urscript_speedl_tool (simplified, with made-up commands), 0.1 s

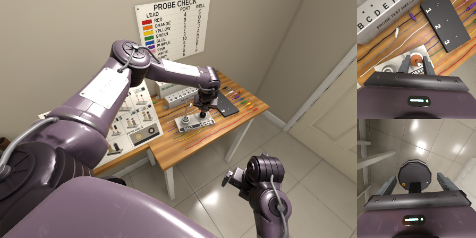R 221 589 154, 0 100 0, 84 0 -55, 110. L 137 583 577, 9 89 45, 98 0 -19, 33. Base. Head 33 49. Camera 679, 0 76 65, 100 0 0

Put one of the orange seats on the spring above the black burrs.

right: speedl(in_tool([0.000, 0.000, 0.000, 0.00, 0.00, 0.00]), a=5)
right: rq_move(0)
left: speedl(in_tool([-0.015, 0.001, 0.024, 0.00, 0.00, 0.00]), a=5)
left: rq_move(193)
set_base([0.000, 0.000, 0.00])
set_head([0.00, 0.00])
